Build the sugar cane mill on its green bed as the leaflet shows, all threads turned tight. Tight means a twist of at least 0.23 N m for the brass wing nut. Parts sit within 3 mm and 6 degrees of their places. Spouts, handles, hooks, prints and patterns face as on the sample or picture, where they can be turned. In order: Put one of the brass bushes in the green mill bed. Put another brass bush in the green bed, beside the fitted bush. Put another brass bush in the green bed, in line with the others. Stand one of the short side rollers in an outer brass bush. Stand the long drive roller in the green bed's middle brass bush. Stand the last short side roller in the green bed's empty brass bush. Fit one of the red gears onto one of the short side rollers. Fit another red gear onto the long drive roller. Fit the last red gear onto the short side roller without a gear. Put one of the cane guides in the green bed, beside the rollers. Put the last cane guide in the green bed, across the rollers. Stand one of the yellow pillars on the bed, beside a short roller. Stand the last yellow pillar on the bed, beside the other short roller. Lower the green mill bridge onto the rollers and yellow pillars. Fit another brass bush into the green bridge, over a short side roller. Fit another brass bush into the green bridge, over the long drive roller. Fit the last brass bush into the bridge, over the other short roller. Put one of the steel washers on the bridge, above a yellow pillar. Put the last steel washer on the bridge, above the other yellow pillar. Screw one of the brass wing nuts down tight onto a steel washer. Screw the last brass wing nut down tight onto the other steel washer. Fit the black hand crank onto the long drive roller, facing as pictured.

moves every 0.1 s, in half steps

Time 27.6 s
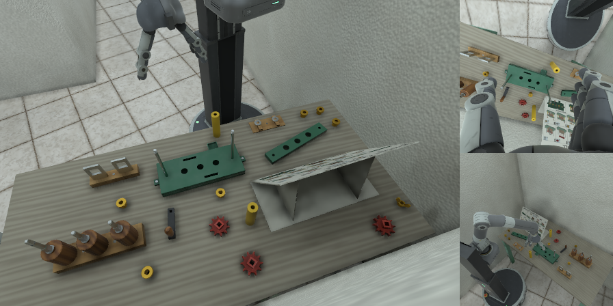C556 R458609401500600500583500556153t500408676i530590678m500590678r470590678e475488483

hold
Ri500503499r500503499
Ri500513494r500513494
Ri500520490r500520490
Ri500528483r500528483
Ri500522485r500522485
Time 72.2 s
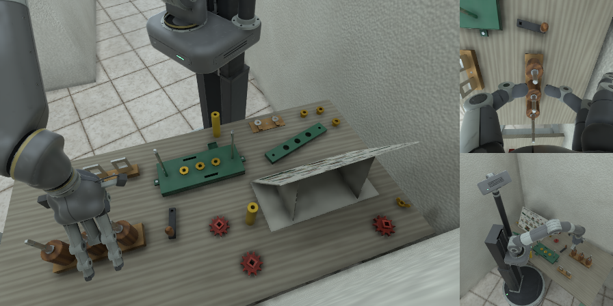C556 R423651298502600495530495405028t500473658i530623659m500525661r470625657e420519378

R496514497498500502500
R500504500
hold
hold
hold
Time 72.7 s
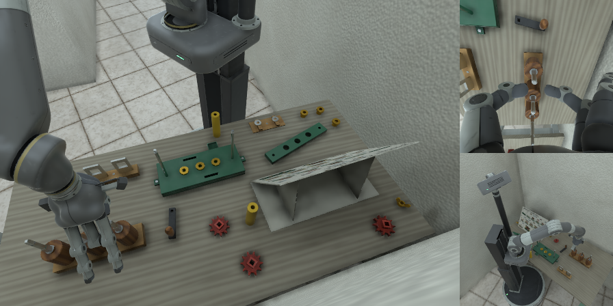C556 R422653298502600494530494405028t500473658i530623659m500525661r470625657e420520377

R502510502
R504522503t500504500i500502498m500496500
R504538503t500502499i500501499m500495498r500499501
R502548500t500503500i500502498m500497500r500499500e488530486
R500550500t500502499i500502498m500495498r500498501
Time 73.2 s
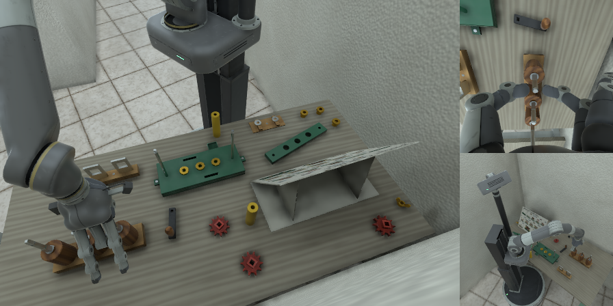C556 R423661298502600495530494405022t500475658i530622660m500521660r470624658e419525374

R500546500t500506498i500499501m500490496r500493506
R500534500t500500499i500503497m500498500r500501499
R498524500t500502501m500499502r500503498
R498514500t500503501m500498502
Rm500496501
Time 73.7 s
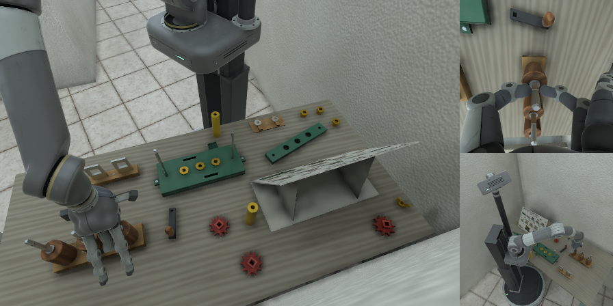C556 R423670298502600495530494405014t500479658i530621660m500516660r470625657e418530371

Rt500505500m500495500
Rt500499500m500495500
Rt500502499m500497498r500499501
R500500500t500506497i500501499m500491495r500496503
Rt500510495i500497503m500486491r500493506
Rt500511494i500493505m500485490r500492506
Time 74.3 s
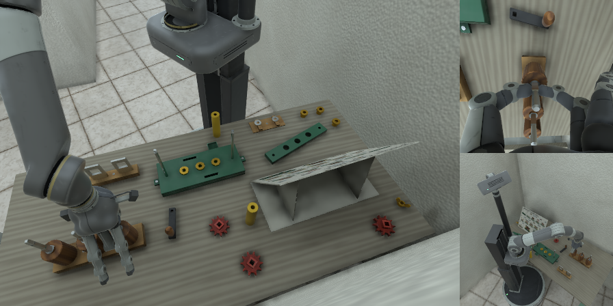C556 R423670298502600494530494405007t500482658i530619662m500512660r470621660e418530371

Rt500511494i500492506m500484490r500492506
Ri500492506m500484491r500492506
Ri500492505r500492505
R500496500i500494504r500492505
Rr500492505
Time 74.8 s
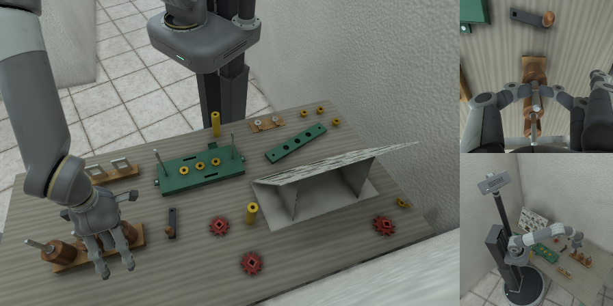C556 R423670298502600494530494405006t500482657i530607671m500511660r470609669e418530371

Ri500495503r500492505
Ri500496502r500492505
Rr500492504
R500490502i500498501
R500474502i500497502
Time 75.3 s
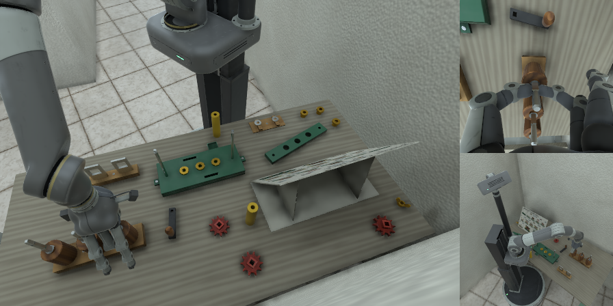C556 R423669298502600494530494405006t500482657i530602673m500511660r470597675e418530371

R502458502i500496502r500497501
R503444505
R511436516i500499500
R524432537i500499500
R534430557
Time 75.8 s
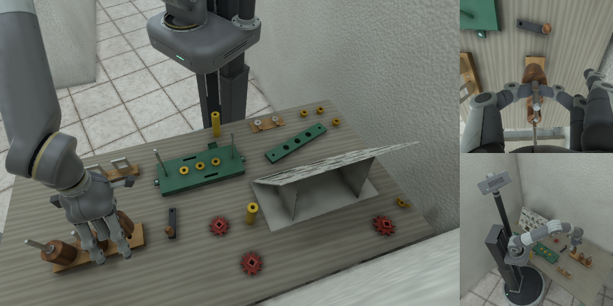C556 R425654302502600494530494405006t500482657i530598675m500511660r470594676e420518379

R541428566i500497501
R544428571
R546428572
R545428573
R547430576
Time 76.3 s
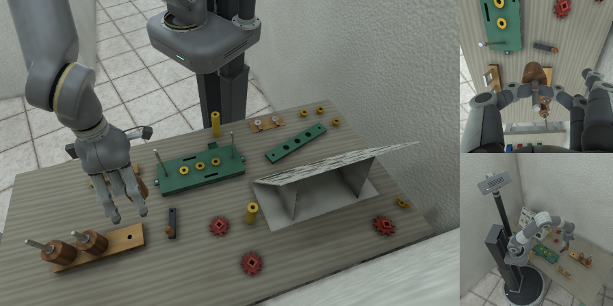C556 R437635321501600493530493405006t500482657i530595676m500511660r470594676e430497397

R547434578
R551438578500498498500
R553452579
R552474581
R547506576
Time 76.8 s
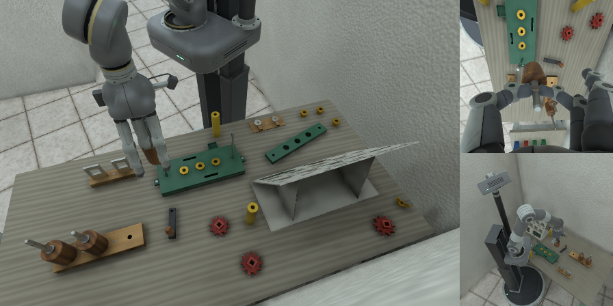C556 R451621343501600493530492405006t500482657i530595676m500511660r470594676e446483418

R539540564
R530570548
R520590532502500500500
R516598521
R512596514
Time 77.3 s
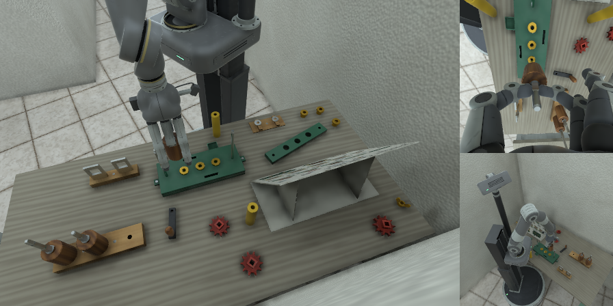C556 R459641355501600494530494405006t500482657i530595676m500511660r470594676e444487408

R505580507
R501556504
R498532502
R498516502
R500504500
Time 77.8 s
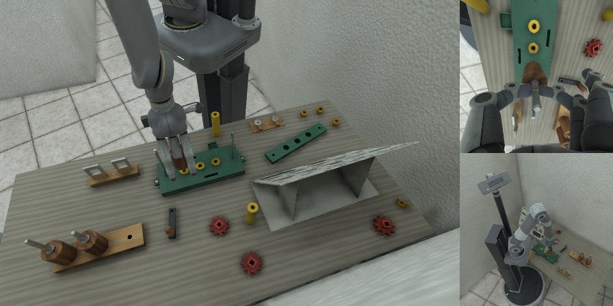C556 R459656356502600494530494405006t500482657i530595676m500511660r470594676e446494393

R500500500
hold
hold
hold
hold
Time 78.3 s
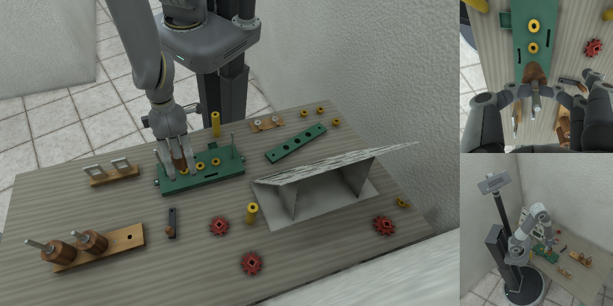C556 R459656356501600494530494405006t500482657i530595676m500511660r470594676e447494392

R500506502498500500500
R499514504
R499518504
R498518500
R500516500
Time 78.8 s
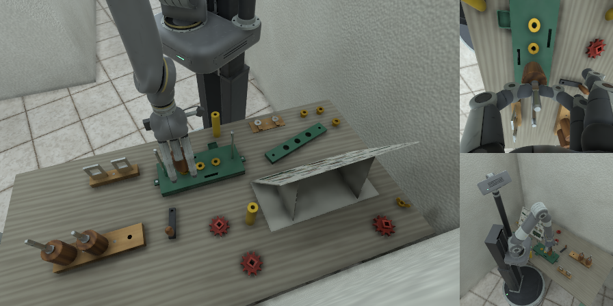C556 R459661357502600493530493405006t500482657i530595676m500511660r470594676e450497388

R500514500
R500518500
R500522500
R500520500
R500514502
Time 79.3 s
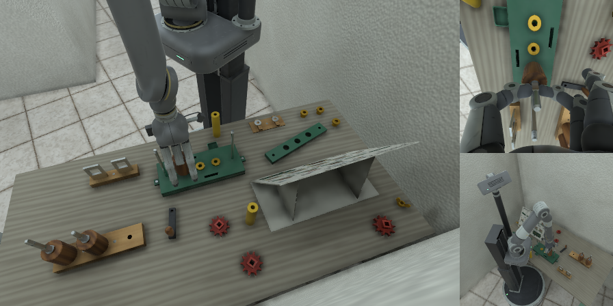C556 R459666356502600493530493405006t500482657i530595676m500511660r470594676e454501382

R500506502
hold
hold
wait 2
R500500500t500505497m500491495
R500496500t500500499m500499500
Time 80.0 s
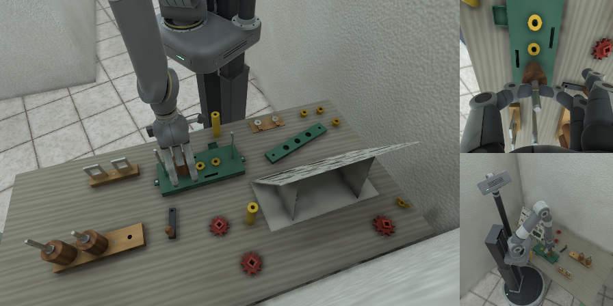C556 R459667357502600493530493405006t500482657i530595676m500512660r470594676e455501381

R500484500t500498500m500501500
R500468500t500498500m500502500
R500446500t500497500m500503499
R498432500t500494500i500508496m500508499r500509496e441460575
R494436497t500494500i500517491r500517491e446468571
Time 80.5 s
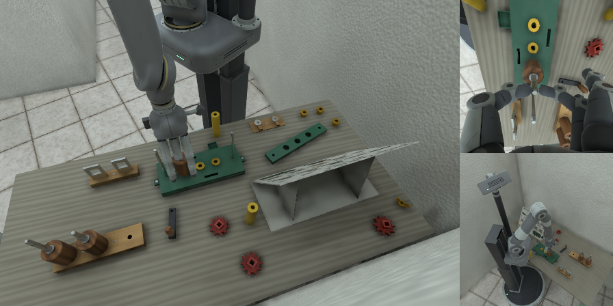C556 R459656356501600493530493405015t500478658i530597675m500516660r470596676e447494393

R487448492t500496500i500517490m500504500r500517491e461478556
R471464472t500496500i500516489m500505500r500516489e459492533
R448476452t500498500i500513490r500514490e450506515
R430484436t500499500i500510492r500511491
R424486429i500507495r500507494
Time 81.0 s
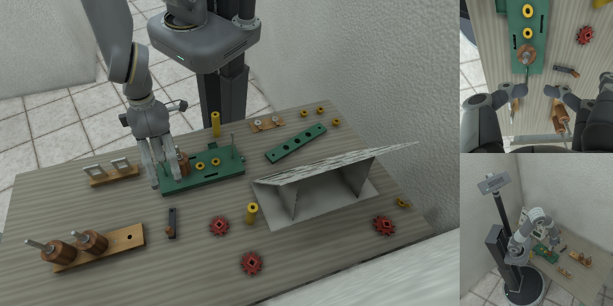C556 R448646347501600493530493405027t500473657i530621660m500524660r470621660e435493401

R420488426
R418492426i500502498r500502498
R418494428500502500500
R420494428
R420494426500500500500
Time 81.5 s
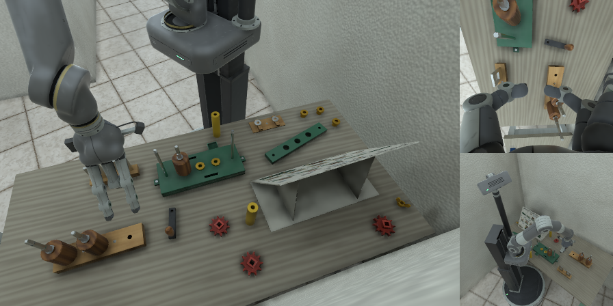C556 R428644328502600494530493405028t500473657i530624657m500524660r470624657e421502397

R420496426
R418496426
R418496426500500502500
R420496426
R420498426
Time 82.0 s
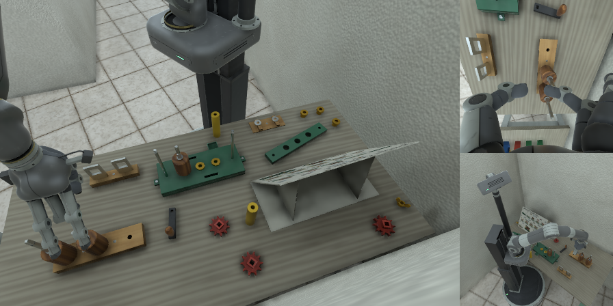C556 R404643306502600495530494405028t500473657i530624657m500524660r470624657e411516389

R418498426
R420500428
R427504432
R436508441e487570463
R457514459e491556474
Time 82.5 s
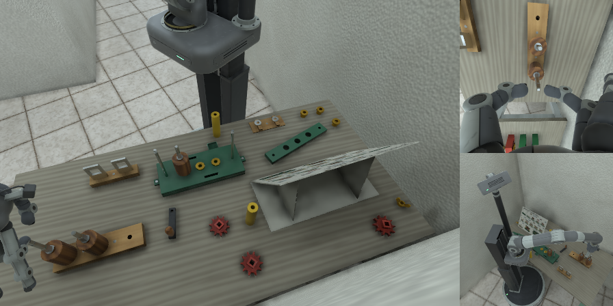C556 R383644287503600495530494405028t500473657i530624657m500524660r470624657e406535377

R475516479e495534483
R491510492
R498502498
hold
R500500500500502500500
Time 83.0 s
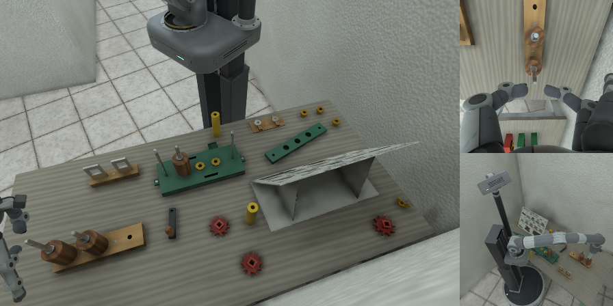C556 R380646284502600494530494405028t500473657i530624657m500524660r470624657e406539375

hold
hold
hold
R502510500
R504524501500498502500t500504500m500497500
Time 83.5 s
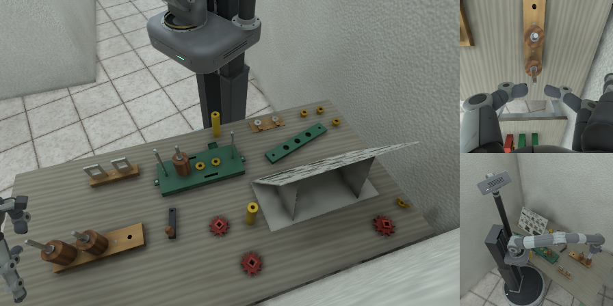C556 R380648284502600494529494405028t500473657i530624657m500524660r470624657e406540375

R504540501t500503500i500499501m500496499r500499501
R502548500t500503500i500501500m500497500r500501500
R500554502t500502499i500499501m500496498r500499501
R498554500t500506498i500494505m500490496r500493506
R500552500t500499500i500499500m500499500r500499500
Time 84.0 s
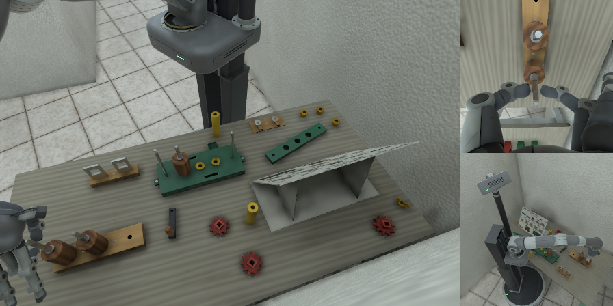C556 R380660284501600495530494405017t500477657i530623658m500518658r470621661e405547373

R500548500t500503499i500497503m500496499r500501499
R500536500t500498501i500504497m500506503r500509492
R500526500t500503501m500499502r500507494
R500512500t500504501m500498502
R502506502t500505501
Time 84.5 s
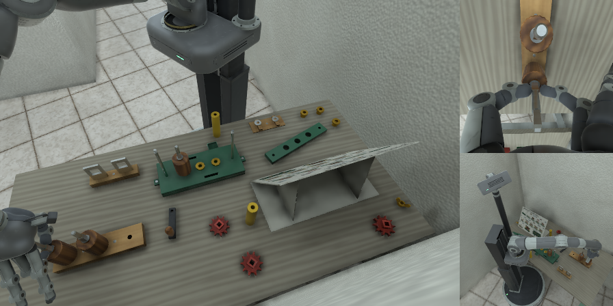C556 R380669284501600494530494405012t500480658i530625657m500516660r470624658e404553371

Rt500502500m500495500
R500500500t500499500m500495500
Rt500500499m500499500
Rt500504498i500498502m500495497r500498502
Rt500509496i500495505m500489493r500494505
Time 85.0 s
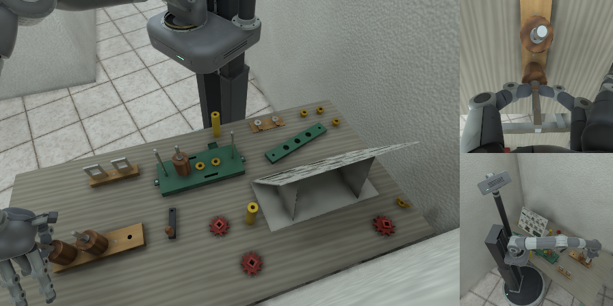C556 R380669284501600494530494405008t500481658i530624658m500513660r470624658e404552371

Rt500511494i500492507m500485490r500491508
Rt500510495i500492507m500486491r500492507
Rt500510495i500492506m500485491r500492506
R500490500i500492506r500492506
R500478500i500493505r500494504
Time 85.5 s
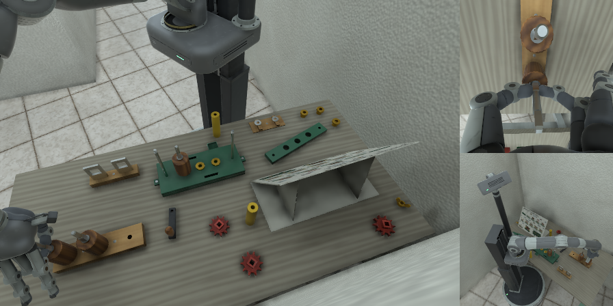C556 R380669284501600494530494405006t500483657i530613667m500512659r470610669e404552371

R500462500i500493505
R500450500i500496502
R500446510r500497502
R502458531i500500499r500496503
R508464554e484440544
